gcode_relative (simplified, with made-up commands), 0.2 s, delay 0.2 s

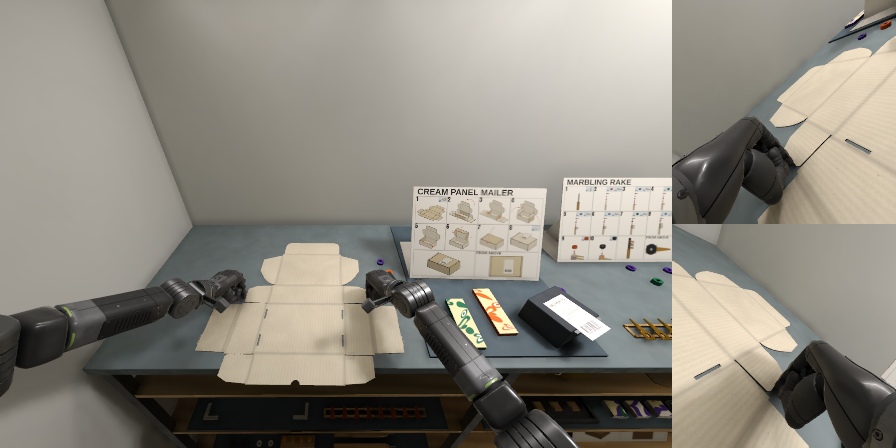R 604 -101 15, 25 15 -96, 91 30 28, 0, tips 21 44 80, 18 45 124, 6 43 74, -10 40 66, -22 39 60. L 605 288 13, 24 -17 -96, -91 32 -28, 0, tips 21 -44 80, 18 -44 123, 6 -44 74, -10 -40 66, -22 -39 60. Base. Head 0 35. Camera 82 2 650, 82 0 -57, 0 -100 0

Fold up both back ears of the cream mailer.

T1 G91 G1 X-1.8 Y1.7 Z9.2 A7.9 B-0.1 C-0.3 S0.0
T1 M100 (index) 0.0 1.0 0.0
T2 G91 G1 X-0.1 Y-1.8 Z10.3 A-8.1 B0.1 C0.0 S0.0
T2 M100 (index) -0.7 -1.2 0.2
